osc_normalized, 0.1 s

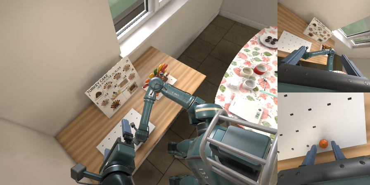R 427 -141 63, 13 -11 -99, -63 -78 0, 46. L 449 -24 651, 22 -74 -63, -51 -64 57, 110. Base. Camera 338 65 1114, 9 -47 -88, -100 -4 -8

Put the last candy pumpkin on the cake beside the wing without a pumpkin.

[0.006, -0.005, -0.038, 0.000, 0.000, 0.000, 0.26, 0.000, 0.000, 0.000, 0.000, 0.000, 0.000, -1.00, 0.000, 0.000, 0.000]
